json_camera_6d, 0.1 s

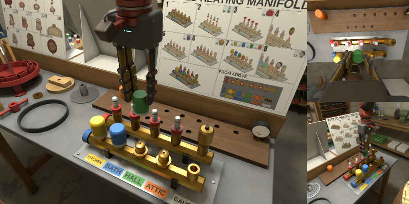R -30 -20 455, 2 79 61, 89 27 -37, 38. Base. Camera 1322, -2 -80 -60
{"arm": {"position": [-0.030, -0.020, 0.455], "rotation": [0.457, -0.550, 0.699, 0.889, 0.267, -0.372], "gripper": 0.038}, "base": [0.000, 0.000, 0.000]}

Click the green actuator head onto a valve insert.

{"arm": {"position": [-0.034, 0.027, 0.439], "rotation": [0.459, -0.541, 0.705, 0.889, 0.265, -0.375], "gripper": 0.025}, "base": [0.000, 0.000, 0.000]}
